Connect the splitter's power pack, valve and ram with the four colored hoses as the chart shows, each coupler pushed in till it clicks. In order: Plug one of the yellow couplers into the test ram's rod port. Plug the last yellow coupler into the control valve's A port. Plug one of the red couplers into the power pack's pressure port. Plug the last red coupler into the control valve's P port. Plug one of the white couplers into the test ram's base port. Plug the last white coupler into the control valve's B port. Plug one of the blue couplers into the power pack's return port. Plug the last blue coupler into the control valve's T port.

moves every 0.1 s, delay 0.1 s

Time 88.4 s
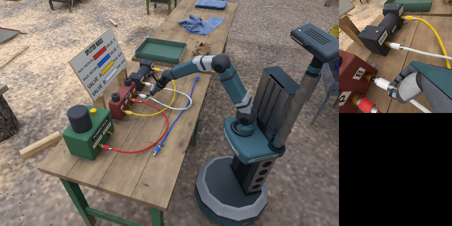C543 R464748555430565470518558580002t515534624i516557625m506545562e567658510

R487498504
R486499503
R484497503
R482498503
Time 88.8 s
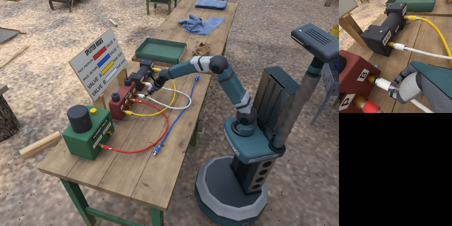C543 R461748556431565469519558580002t512535623i516558625m506545562e564660511

R484499503
hold
hold
R492500501501500502500
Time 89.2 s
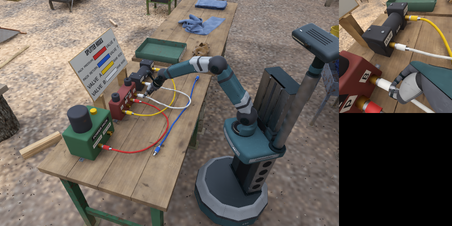C543 R460748557431565469519558579002t511535623i516558625m506545562e563661512

R497500500
R500501499
R503501498
R503501498
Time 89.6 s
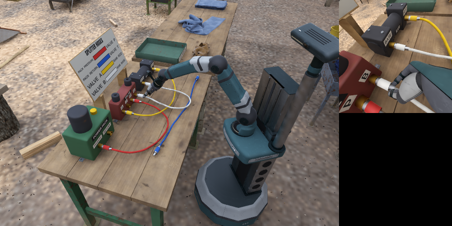C543 R460748556430565469518558580002t514534624i516557625m506545562e564660511

R502500498500500500500
R502500499
hold
Rt504530487
R501500499t503522491i503479490m500500502
Rt501504498i500497497m500499507
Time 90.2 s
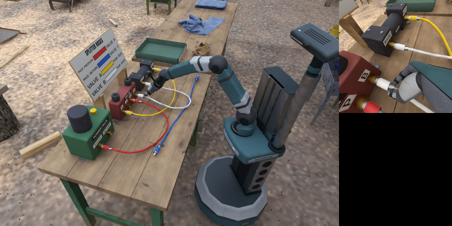C543 R460748556430565469518558580002t514534624i517557625m506545563e565660511

Rt500492501i498510500m500500508
R499498501t498490501i494512500m500501507
R504493501500501500500t499489501i497512501m500500506
R509485501t500494500i498506500m500499504
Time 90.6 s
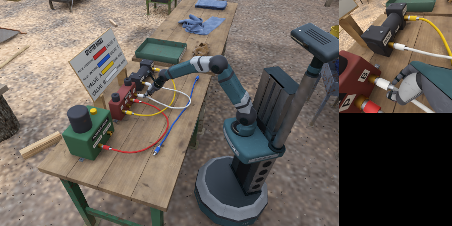C543 R461747557430565469519558579016t515526625i516569625m506545572e565659511

R512479497502498500500t500498500i499501500
R512475490504494500500i500499500
R512475471507488501500
R512476453509481501500
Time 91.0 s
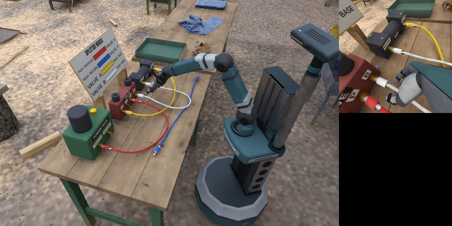C543 R466738552432566467511554584018t515524624i515570625m506544574e573653506

R513483440510477501500
R513490435510476501500
R513496432510476501500
R513498431509476501500
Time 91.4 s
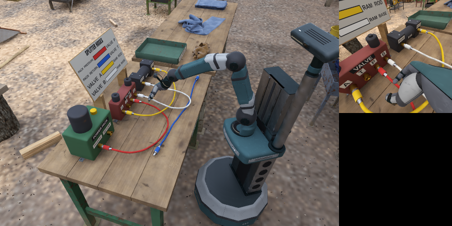C543 R472733526444570457482540590018t515524624i515570625m506544574e585647496

R513500429509476502500
R513500429509475503500
R513500429510475503500
R513501428510474503500
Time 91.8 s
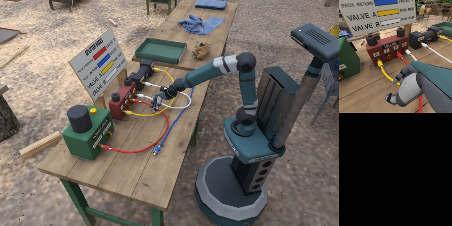C543 R478733498457575450450527583018t515524625i515570625m506544574e594644490

R513506429510473504500
R513513430510473504500
R512521434511474505500
R511527442510475506500
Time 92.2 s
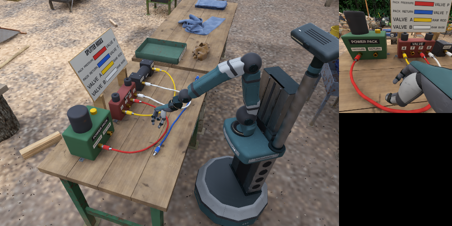C543 R484738472472581449422511561018t515524625i515570625m506544574e596644487

R508527455509481505500
R506523469506486504500
R503515481503492503500
R502508489501496502500
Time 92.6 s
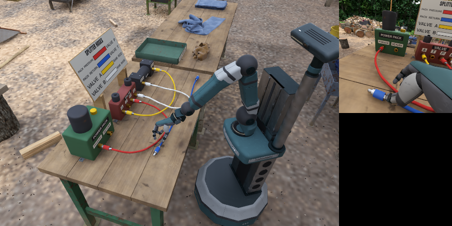C543 R487747459477585452410501544018t515524625i515570625m506544574e591644484

R501504495
R500502498500499500500
hold
hold
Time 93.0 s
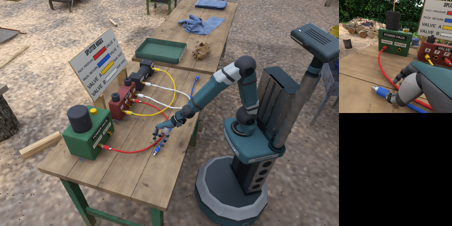C543 R487748457477585452409499542018t515524624i515570625m506544574e590645484

R500506500t501506500i500495500
R500513500
R501518500i500494500
R501518500t500505500i500494500
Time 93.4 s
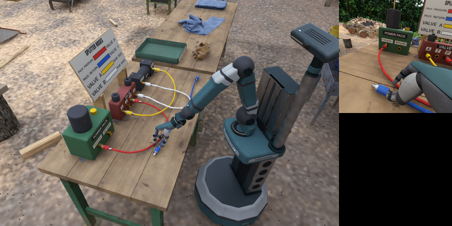C543 R487752457477585452409500542012t515528625i515566626m506544574e588645483

R500516500i500494500
R499514500t500504500i501494500
R500508500t500505500i501494500
Rt500501500i501497500
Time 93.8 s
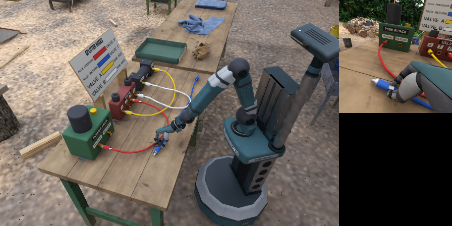C543 R487758457477585452409500542005t515532625i516560626m506544574e582647482

Rt501512496i502488495m500500499
Rt502523490i504477489m500500497
Rt504532485i506470484
Rm500500497
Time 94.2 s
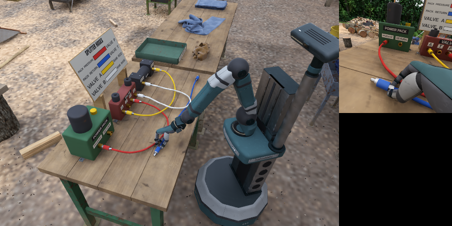C543 R487758457477585452409500542001t516534624i516557625m507544572e582647482

Rm500500497
Rt503530486m500500497
Ri506470485m500500497
hold
Rt503531486m500500497
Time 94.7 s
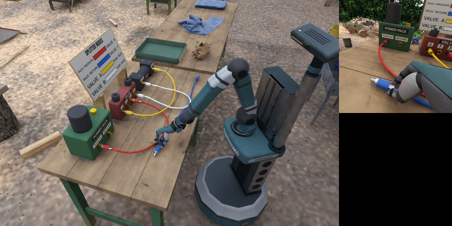C543 R487758457477585452409500542001t515535624i516558625m507544569e582647482

hold
R500500500
Rt504531486i506469484m500500497
R500499500
R500491500
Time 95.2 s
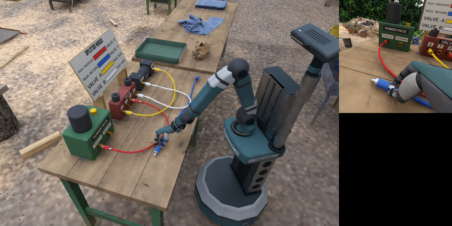C543 R487758457477585452409500542001t515535624i516558625m507544565e582647482

R499482500498502499500
R495476502494507498500
R489476503489513495500m500501499
R484481504483519493500
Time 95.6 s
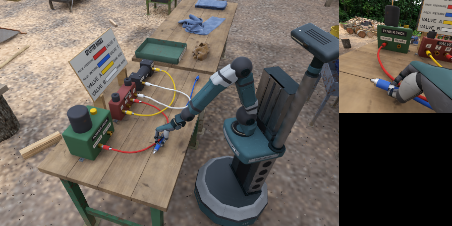C543 R486751458476583449412504548001t515535624i516558625m507544563e587646483

R480486505480523491500
R478492505478525491500
R476494505478526491500
R475496506479527491500
